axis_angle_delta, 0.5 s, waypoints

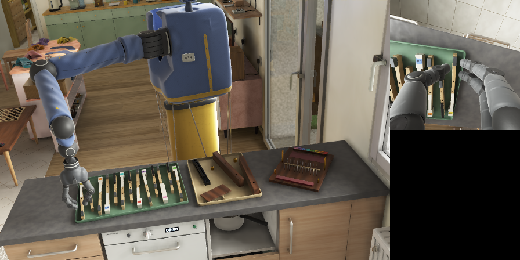R 673 -709 87, 1 -3 -100, 1 -100 3, 19, tips 0 -22 177, 15 20 178, -15 20 178. Base. Camera 2220 -521 1131, -87 19 -45, 26 96 -8

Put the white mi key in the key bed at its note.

position: 0.3 0.1 -4.4; gripper: 1.9; thumb: 0.0 0.0 0.0; index: 0.0 0.0 0.0; middle: 0.0 0.0 0.0
base: 0.0 0.0 0.0
